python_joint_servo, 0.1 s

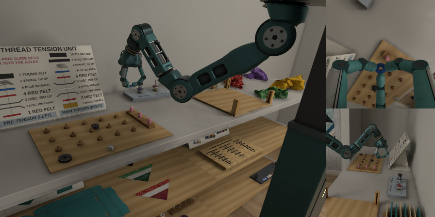R joints -25 44 96 -15 -102 -165, 566 194 125, 0 0 -100, -100 -3 0, 20, tips 0 -18 136, 16 9 136, -16 9 136. Torso joints 613. Base. Camera -267 725 431, 69 -62 -37, -63 -77 9
arm.servo_j([-0.430, 0.771, 1.678, -0.254, -1.785, -2.884])
arm.gripper.move(0.020)
arm.move_thumb(0.000, -0.018, 0.136)
arm.move_index(0.016, 0.009, 0.136)
arm.move_middle(-0.016, 0.009, 0.136)
torso.move(0.613)
base.move(0.000, 0.000, 0.000)

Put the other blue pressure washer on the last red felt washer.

arm.servo_j([-0.323, 0.797, 1.617, -0.250, -1.750, -2.877])
arm.gripper.move(0.005)
arm.move_thumb(0.000, -0.016, 0.134)
arm.move_index(0.011, 0.006, 0.133)
arm.move_middle(-0.011, 0.006, 0.133)
